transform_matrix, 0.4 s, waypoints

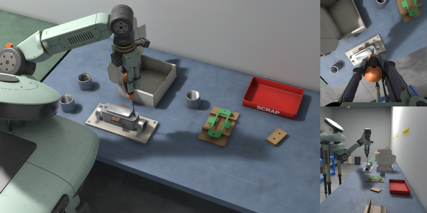R 575 -58 238, 0 0 -100, -48 -88 0, 31. Base. Camera -346 -634 1249, 61 31 -72, 41 -91 -5
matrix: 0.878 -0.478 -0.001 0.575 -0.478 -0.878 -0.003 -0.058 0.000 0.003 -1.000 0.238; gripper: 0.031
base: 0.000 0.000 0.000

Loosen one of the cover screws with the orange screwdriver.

matrix: 0.906 0.424 -0.007 0.576 0.424 -0.906 -0.001 -0.060 -0.007 -0.002 -1.000 0.234; gripper: 0.000
